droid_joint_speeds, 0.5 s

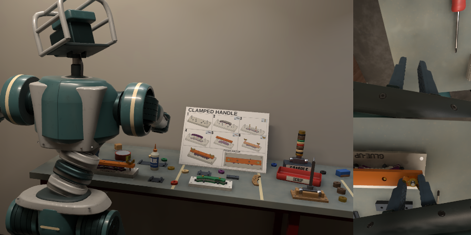R joints 70 2 -86 95 -110 95 77, 355 82 867, 1 1 -100, -25 97 1, 23. L joints 55 54 -55 107 73 -100 25, 439 274 901, 0 -1 -100, -35 -94 1, 22. Torso joints 386. Base. Camera -1073 -529 1388, 96 16 -21, 17 -98 5

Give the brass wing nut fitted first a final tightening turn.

[0.03, 0.00, -0.02, 0.00, 0.02, -0.02, -0.23, 0.64, 0.00, 0.00, 0.00, 0.00, 0.00, 0.00, 0.00, 0.80, 0.000, 0.000, 0.000, 0.000]
